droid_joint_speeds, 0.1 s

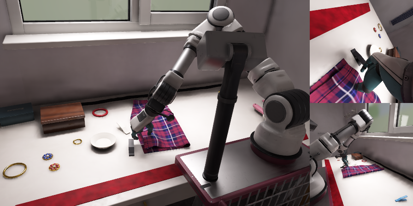R joints -3 57 62 128 -115 45 49, 596 289 39, 34 -26 -90, 7 96 -26, 25, tips 15 19 125, 15 75 125, 6 43 73, -10 42 64. Camera -200 615 652, 80 -38 -47, -40 -92 6

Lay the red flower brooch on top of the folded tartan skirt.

[0.13, -0.21, 0.18, 0.01, 0.31, -0.13, -0.23, 0.70, 0.000, 0.000, 0.000, 0.000, 0.000, 0.000, 0.000, 0.000, 0.019, 0.000, 0.000, 0.000]
